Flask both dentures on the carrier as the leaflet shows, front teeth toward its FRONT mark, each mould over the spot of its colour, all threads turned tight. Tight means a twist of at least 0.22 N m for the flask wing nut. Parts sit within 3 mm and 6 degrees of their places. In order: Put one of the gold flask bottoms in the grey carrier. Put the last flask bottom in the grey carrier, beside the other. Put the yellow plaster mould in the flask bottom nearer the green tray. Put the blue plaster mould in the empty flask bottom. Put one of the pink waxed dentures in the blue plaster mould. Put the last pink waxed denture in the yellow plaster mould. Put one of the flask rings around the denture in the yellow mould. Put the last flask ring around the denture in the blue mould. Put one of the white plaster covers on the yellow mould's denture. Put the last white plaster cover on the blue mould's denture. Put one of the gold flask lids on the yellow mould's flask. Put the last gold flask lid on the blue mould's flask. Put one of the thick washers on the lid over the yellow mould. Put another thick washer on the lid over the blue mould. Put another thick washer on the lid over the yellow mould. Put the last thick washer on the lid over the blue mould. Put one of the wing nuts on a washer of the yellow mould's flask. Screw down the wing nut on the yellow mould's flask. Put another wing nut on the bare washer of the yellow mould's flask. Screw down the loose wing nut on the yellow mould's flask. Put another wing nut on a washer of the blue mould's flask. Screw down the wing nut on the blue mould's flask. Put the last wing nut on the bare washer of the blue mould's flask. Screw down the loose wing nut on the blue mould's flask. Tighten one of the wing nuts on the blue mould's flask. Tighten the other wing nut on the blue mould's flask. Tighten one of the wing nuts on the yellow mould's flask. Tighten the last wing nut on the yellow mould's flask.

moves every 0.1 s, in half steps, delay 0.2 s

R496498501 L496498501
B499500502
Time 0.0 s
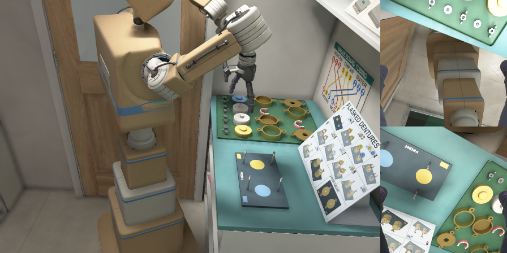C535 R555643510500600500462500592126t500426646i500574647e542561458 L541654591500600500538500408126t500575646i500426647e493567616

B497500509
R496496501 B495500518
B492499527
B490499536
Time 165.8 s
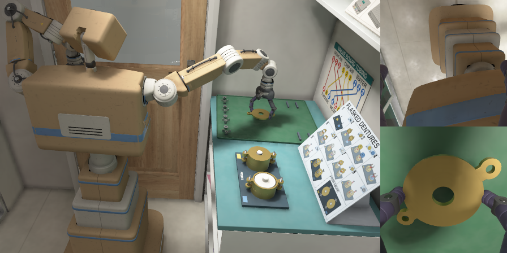C535 R596704583500600500422500563084t500449646i500550647e546624555 L382677569500600500600500493126t500575646i500426647e330595584

B480521500
B488513500
hold
hold
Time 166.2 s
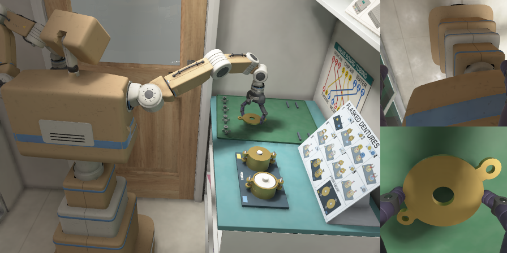C535 R585704574500600501422500563084t500449646i500550647e533624544 L371677560500600500600500493126t500575646i500426647e317595573

hold
hold
hold
hold
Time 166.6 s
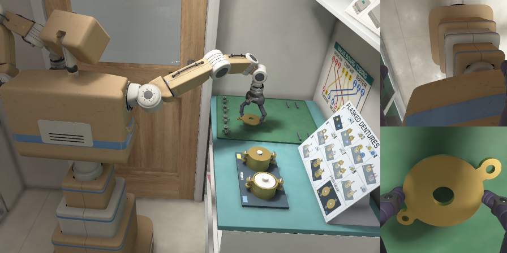C535 R584705574500600500422500563084t500449646i500550647e532624543 L371677560500600500600500493126t500575646i500426647e316595572

hold
hold
R496484474
R495474447
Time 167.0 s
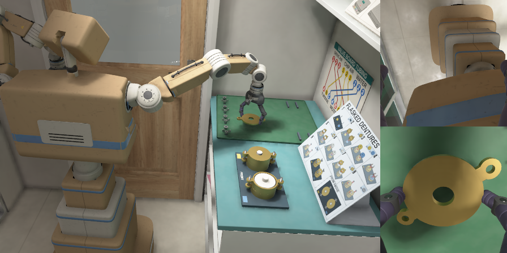C535 R584704573500600500422500563084t500449646i500550647e532624543 L370677560500600500600500493126t500575646i500426647e315595572

R493464422
R492458409
R491456403498498500500
R490456399
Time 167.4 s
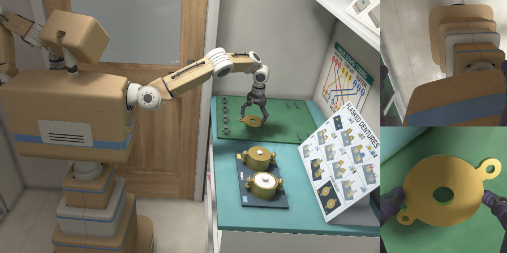C535 R584699560500600501422500563084t500449646i500550647e534617530 L370677559500600500600500493126t500575646i500426647e316595572

R490458399498498501500
R489458394
R491464395
R492472393
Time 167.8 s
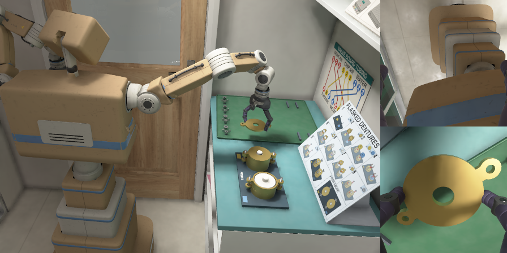C535 R583692542500600501421499562084t500449646i500550647e533612517 L370677560500600500600500493126t500575646i500426647e316596572

R492482393
R492488391t500519499i500473497
R492490391
R492492393
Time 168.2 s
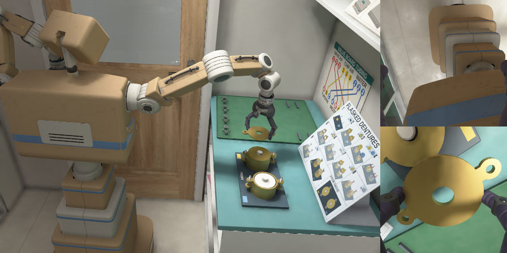C535 R582688517500600501421500562084t500449646i500550647e529607499 L370677560500600500600500493126t500575646i500426647e316596572

R492492391
R494494393
R494494393498498500500
R492494393
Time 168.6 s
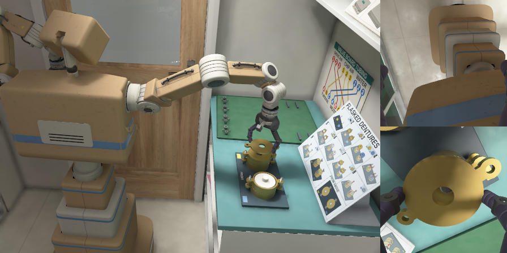C535 R581688497500600501421499562084t500449646i500550647e526607491 L370677560500600500600500493126t500575646i500426647e315596572

R491494395
R494494402
R495494420
R494494441
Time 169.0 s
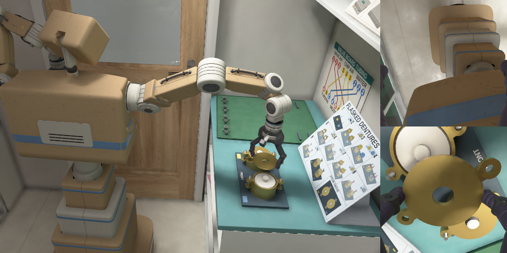C535 R580688475500600501421499561084t500449646i500550647e523608484 L370677559500600500600500493126t500575646i500426647e315596572

R496494468
hold
R498494500
hold
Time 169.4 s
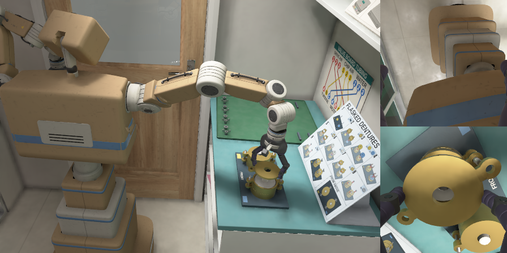C535 R580688465500600500421500561084t500449646i500550647e524610482 L370677559500600500600500493126t500575646i500426647e315596572

hold
hold
hold
R498496500
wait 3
R498512501
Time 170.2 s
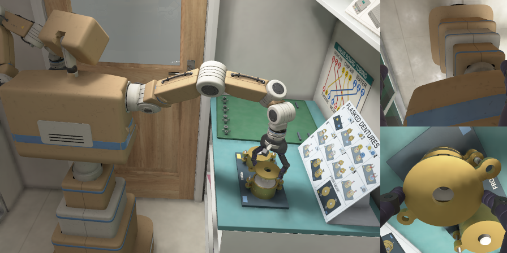C535 R580688465500600500421500561084t500449646i500550647e524610483 L370677560500600500600500493126t500575646i500426647e316596572

R498528501
R498532500
R498526500
R498520500
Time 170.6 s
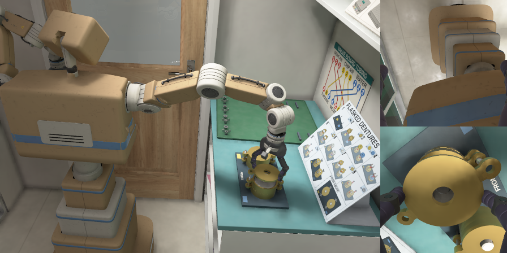C535 R580692465500600500421500561084t500449646i500550647e524611481 L370677560500600500600500493126t500575646i500426647e316596572

R496518499
R497518497
R498516500
R498508500
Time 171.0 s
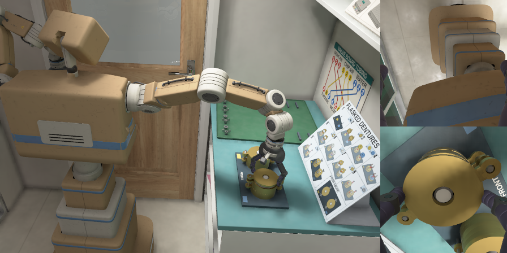C535 R580698465500600500421500561084t500449646i500550647e525614479 L370677560500600500600500493126t500575646i500426647e315596572

hold
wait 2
R498500500t500509500i500486499
Rt500499500i500500501
Rt500498500i500502500
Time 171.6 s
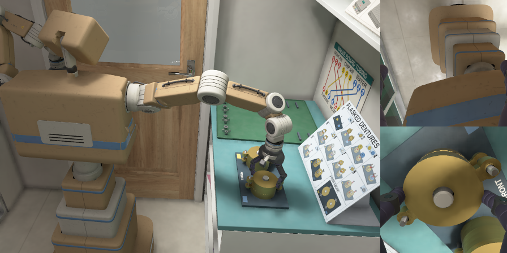C535 R580700465500600500421500561085t500449646i500550647e525616479 L370677560500600500600500493126t500575646i500426647e316596572

Rt500496500i500504500
Rt500491500i500509500
Ri500510500
Rt500495500i500505500
Rt500500499
Rt500501500
